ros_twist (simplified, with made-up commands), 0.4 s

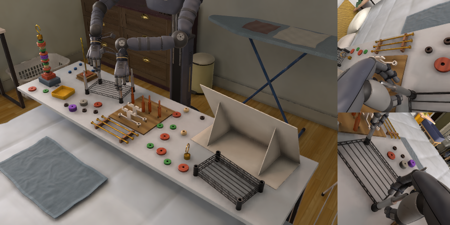R 550 -121 101, 0 0 -100, 81 59 0, 23, tips 15 28 124, 24 66 125, 6 65 125, -10 40 66, -21 39 60. L 625 130 101, 0 0 -100, -77 -63 0, 22, tips 15 -29 124, 24 -65 125, 6 -65 125, -10 -40 66, -21 -39 59. Base. Camera 1665 1277 982, -65 -51 -57, -62 79 0

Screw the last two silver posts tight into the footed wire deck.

right_twist: {linear: {x: 0.000, y: -0.001, z: 0.000}, angular: {x: 0.00, y: 0.00, z: -0.35}}
right_gripper: {position: 0.012}
right_thumb: {thumb_x: -0.001, thumb_y: 0.017, thumb_z: 0.000}
right_index: {index_x: 0.000, index_y: -0.016, index_z: 0.000}
right_middle: {middle_x: 0.000, middle_y: -0.014, middle_z: 0.000}
right_ring: {ring_x: 0.000, ring_y: 0.000, ring_z: 0.000}
right_little: {little_x: 0.000, little_y: 0.000, little_z: 0.000}
left_twist: {linear: {x: -0.001, y: 0.001, z: 0.002}, angular: {x: 0.01, y: 0.01, z: -0.35}}
left_gripper: {position: 0.012}
left_thumb: {thumb_x: 0.000, thumb_y: -0.014, thumb_z: 0.000}
left_index: {index_x: 0.000, index_y: 0.013, index_z: 0.000}
left_middle: {middle_x: 0.000, middle_y: 0.013, middle_z: 0.000}
left_ring: {ring_x: 0.000, ring_y: 0.000, ring_z: 0.000}
left_little: {little_x: 0.000, little_y: 0.000, little_z: 0.000}
cmd_vel: {linear: {x: 0.000, y: 0.000}, angular: {z: 0.000}}
